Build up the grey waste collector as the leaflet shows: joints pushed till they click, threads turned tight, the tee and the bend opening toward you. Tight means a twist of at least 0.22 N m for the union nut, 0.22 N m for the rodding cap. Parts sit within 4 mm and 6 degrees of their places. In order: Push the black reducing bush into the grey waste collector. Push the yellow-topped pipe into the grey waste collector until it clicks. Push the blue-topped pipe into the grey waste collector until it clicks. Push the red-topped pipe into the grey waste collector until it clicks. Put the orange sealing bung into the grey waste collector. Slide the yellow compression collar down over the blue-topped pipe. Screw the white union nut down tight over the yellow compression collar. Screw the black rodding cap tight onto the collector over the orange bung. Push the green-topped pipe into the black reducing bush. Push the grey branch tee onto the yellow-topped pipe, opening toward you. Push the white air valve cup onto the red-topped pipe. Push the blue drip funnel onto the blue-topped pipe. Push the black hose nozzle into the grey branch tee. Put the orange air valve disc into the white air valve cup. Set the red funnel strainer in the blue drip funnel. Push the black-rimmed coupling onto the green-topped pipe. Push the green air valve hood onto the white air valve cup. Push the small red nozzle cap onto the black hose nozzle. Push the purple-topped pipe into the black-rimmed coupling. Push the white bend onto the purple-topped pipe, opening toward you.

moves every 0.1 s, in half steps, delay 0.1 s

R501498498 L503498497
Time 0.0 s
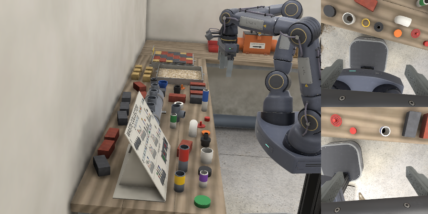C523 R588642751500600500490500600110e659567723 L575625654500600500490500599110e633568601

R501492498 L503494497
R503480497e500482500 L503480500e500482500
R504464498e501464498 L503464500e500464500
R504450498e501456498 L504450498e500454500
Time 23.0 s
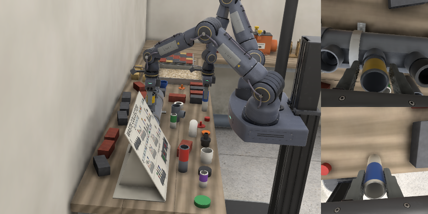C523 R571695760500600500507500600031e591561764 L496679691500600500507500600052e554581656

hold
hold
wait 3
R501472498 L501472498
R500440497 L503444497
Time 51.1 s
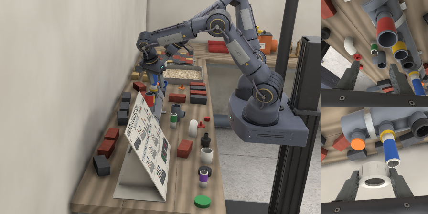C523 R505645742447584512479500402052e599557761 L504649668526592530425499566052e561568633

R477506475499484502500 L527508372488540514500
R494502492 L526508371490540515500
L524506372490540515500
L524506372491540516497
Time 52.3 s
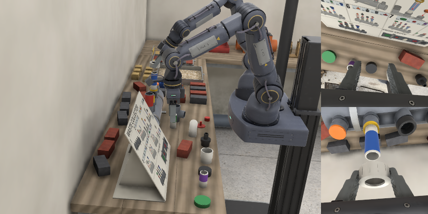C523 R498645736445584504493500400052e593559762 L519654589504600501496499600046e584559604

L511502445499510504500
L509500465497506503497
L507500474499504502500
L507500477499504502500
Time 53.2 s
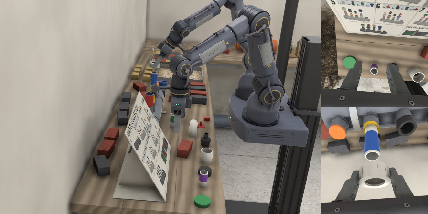C523 R498645736445584504493500400052e593559762 L522655572500600500507500600043e586559600

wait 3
R503500503 L502498504
hold
L503498503
hold
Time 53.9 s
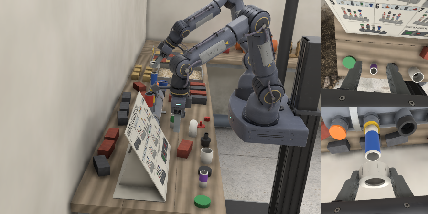C523 R498646736445583504493500400052e593559762 L522655572500600500507500600043e586559600

hold
R502514501
R500530503
R502534504
R502530501
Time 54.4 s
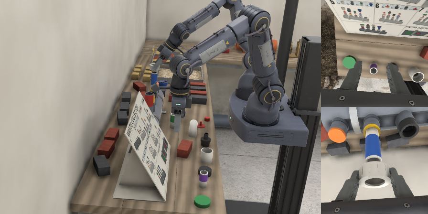C523 R498650736445584504493500400052e592560762 L522655572500600500507500600043e586559600

R503536500
R503548500
R502554501
R502554501e464518495
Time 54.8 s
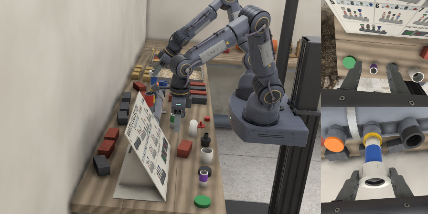C523 R498659736445584504493500400052e587561761 L522655572500600500507500600043e586559600

R504556501
R504554501
R502554501
R502550501
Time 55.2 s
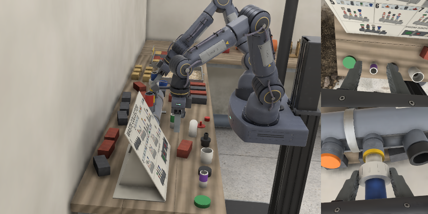C523 R498671736445584504493500400052e580565759 L522655572500600500507500600043e586559600

R502540501
R503528500
R503514500
hold
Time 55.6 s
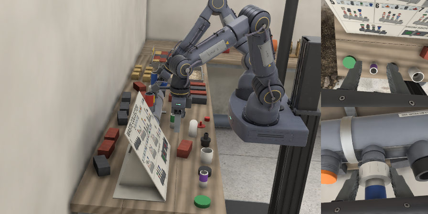C523 R498678736445583504493500400052e574568757 L522655572500600500507500600043e586559600

hold
R503504500501508498500
R504504498501520498500
R504504498500538500500
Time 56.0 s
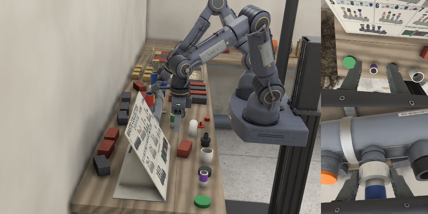C523 R498678736445583506488500401052e574568756 L522655572500600500507500600043e586559600

R506504500500556500500
R504504501500570500500
R504504501500580500500
R506504500500584500500
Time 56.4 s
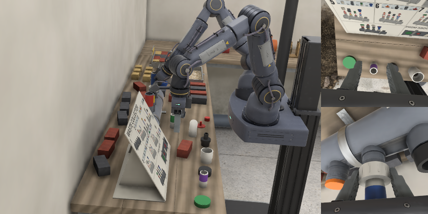C523 R498678737453583528448500414052e570569750 L522655572500600500507500600043e586559600

R506504500500586500500
R506504500500584500500
R506504500500584500500
R506504500500586500500
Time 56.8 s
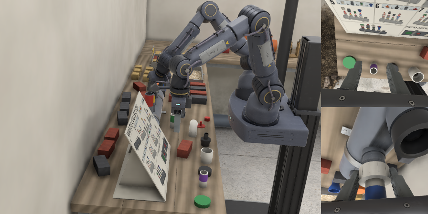C523 R499678737478583551408500460052e561575739 L522655572500600500507500600043e586559600

R507504498499584502500
R507504498499584502500
R507504498499586502500
R507504498499584502500
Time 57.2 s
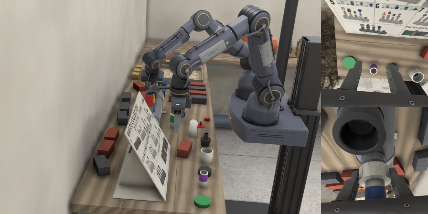C523 R499678737512583554402500522052e553585733 L522655572500600500507500600043e586559600

R508504497499584502500
R508504497499586502500
R507504495499586502500
R507504495500584503500
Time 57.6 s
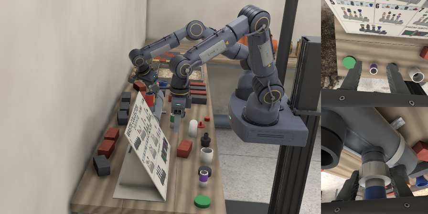C523 R500678737541583537433500574052e547597732 L522655572500600500507500600043e586559600

R507504495500584503500
R507504495500586503500
R507504495500584503500
R507504495500586503500
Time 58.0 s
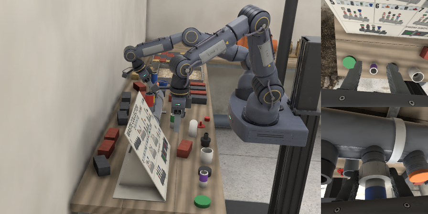C523 R500678736555583506488500599052e543607738 L522655572500600500507500600043e586559600

R505504494502584501500e514492557
R505504494502584501500
R504504495502582501500
R504504495502586501500
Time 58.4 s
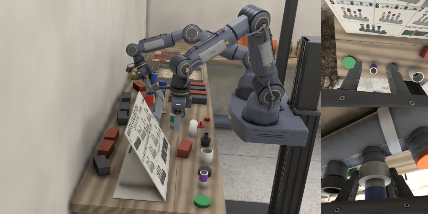C523 R500679736548584474547500588052e545606749 L522655572500600500507500600043e586559600

R504504495502586501500
R504504495500584500500
R504504495500584500500
R503504497500584500500
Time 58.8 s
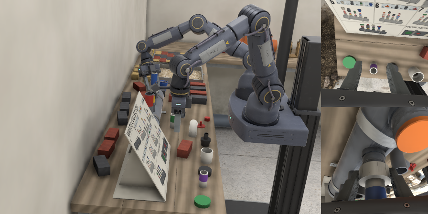C523 R499679735524584451590500543052e554595761 L522655572500600500507500600043e586559600

R503504497500584500500
R503504497502582501500
R503504497502584501500
R503504497502584501500
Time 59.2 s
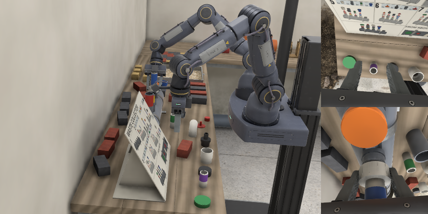C523 R499679735491584446599500483052e564582765 L522655572500600500507500600043e586559600

R503504497502584501500
R504502498502576501500
R504500498502566501500
R504498498502546501500
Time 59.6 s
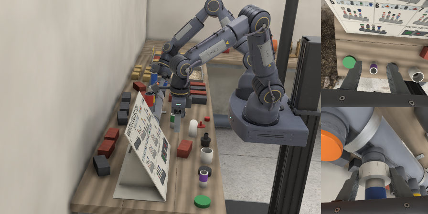C523 R498679735463584460573500432052e572572763 L522655572500600500507500600043e586559600

R504498498502528501513
R505496497502514501500
hold
hold
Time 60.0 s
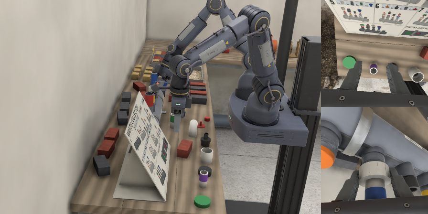C523 R498679736456584468558500419052e574569760 L522655572500600500507500600043e586559600

hold
hold
hold
hold
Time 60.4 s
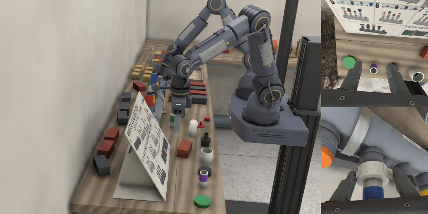C523 R499678735456584468559500419065e575569759 L522655572500600500507500600043e586559600

hold
R502500501500492500500
R502500501500480500500
R503500500500464500500
R503498500500446500500
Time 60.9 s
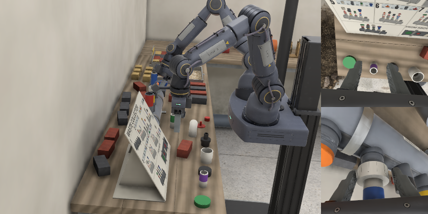C523 R499679735458584465564501424065e574570760 L522655572500600500507500600043e586559600

R503498500500424500500
R506500500498408499500
R506500500498396499500
R506498500500392500500
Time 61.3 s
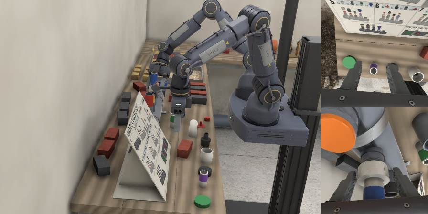C523 R499678735481584449594500466065e569577764 L522655572500600500507500600043e586559600

R506498500500392500500
R507498501501390498500
R507498501501390498500
R506498500498388499500
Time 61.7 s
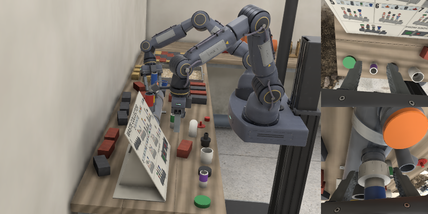C523 R500679735524584451590500544065e555593761 L522655572500600500507500600043e586559600

R504498501498388499500
R505498504501388498500
R505498504503390500500
R503498503500390500500
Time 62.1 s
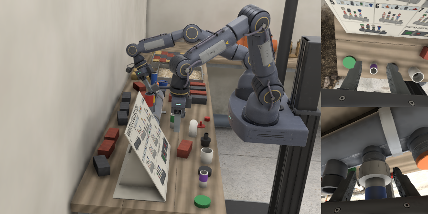C523 R500679736552584485529500596065e545607747 L522655572500600500507500600043e586559600

R503496503500388500500
R502498504500388500500
R500498506500388500500
R499498504501388498500e527436484
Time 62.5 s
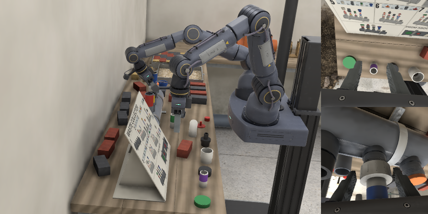C523 R500679736547584527451500587065e545602735 L522655572500600500507500600043e586559600

R499498504501390498500
R499498502500392500500
R499498502500392500500
R499498502500398500500
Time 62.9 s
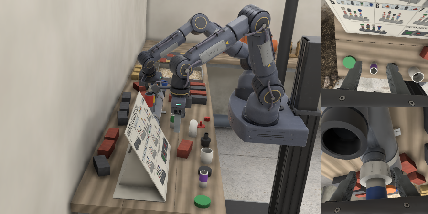C523 R499679737513583554403500524065e552587733 L522655572500600500507500600043e586559600

R500498500498416499500
R501500498498434499500
R502500501500454500500
R502500501500472500460
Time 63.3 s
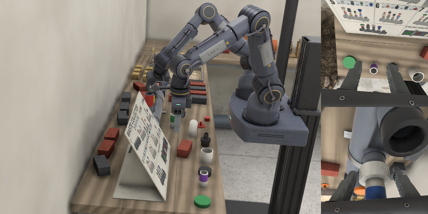C523 R499678736479584551408500462065e560577738 L522655572500600500507500600043e586559600

R502498501500488500460
R502498501500496500460
hold
R502500501499500502460
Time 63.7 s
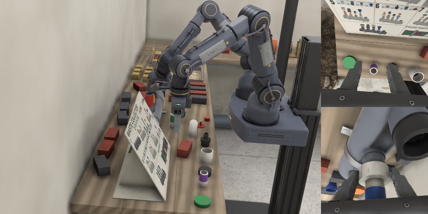C523 R499678736472583548414501449053e562575740 L522655572500600500507500600043e586559600

R502500501499502502490
R502500501500502500490
R502500501500500500490
hold
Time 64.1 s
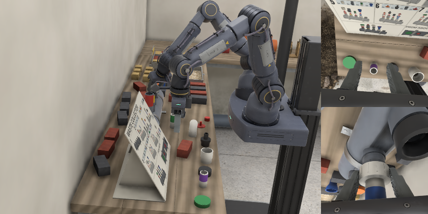C523 R499678736473583548413500450052e562575740 L522655572500600500507500600043e586559600

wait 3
R502500501499508502500
R503500503499520502500
R503500503499538502500
R503500503499556502500
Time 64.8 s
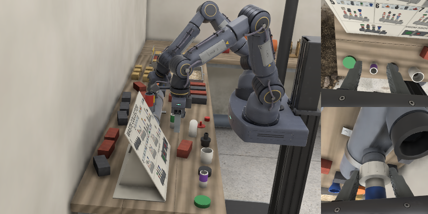C523 R499678736476583550410500456052e561576739 L522655572500600500507500600043e586559600

R505500504499570502500
R506500502499578502500
R506500502500582503500
R507500501500584503500
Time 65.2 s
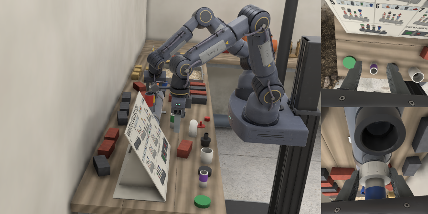C523 R499678736502583555400500502052e555583734 L522655572500600500507500600043e586559600

R509500502500586503500
R509500502500584503500
R510500501500586503500
R510500501502584501500
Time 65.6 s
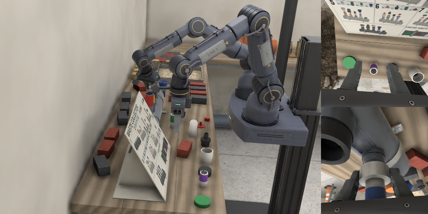C523 R499678736533584544420501559052e548595732 L522655572500600500507500600043e586559600

R510500498502584501500
R510500498502584501500
R510500498502584501500
R510500498502586501500
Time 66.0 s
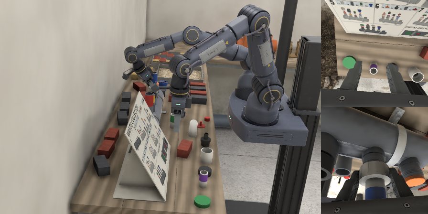C523 R499679736552584517468500595052e544605736 L522655572500600500507500600043e586559600

R511500496501584498500e506510556
R510500495501584498500e514494557
R510502495501584498500e519478557
R510502495501584498500
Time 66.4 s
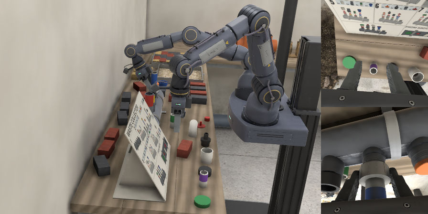C523 R499679736552584484529500596052e545607747 L522655572500600500507500600043e586559600

R508502494498584499500
R508502494498582499500
R507502492498582499500
R507502492498584499500
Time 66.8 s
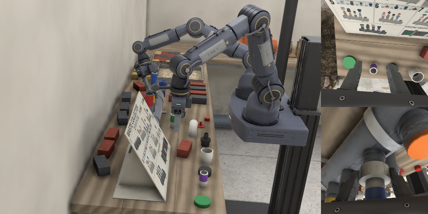C523 R499679736533584457579500562052e552597759 L522655572500600500507500600043e586559600

R507502492498582499500
R504502493498584499500
R504502493497582500500
R504502493499582502500
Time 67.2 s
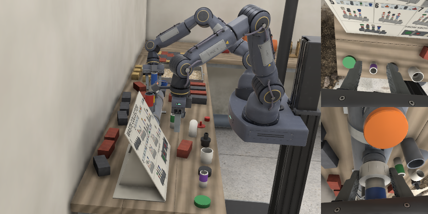C523 R499679736502584446600500505052e562585765 L522655573500600500507500600043e586559600

R504502493499584502500
R502502494499582502500
R502502494500576500500
R502500494500564500500
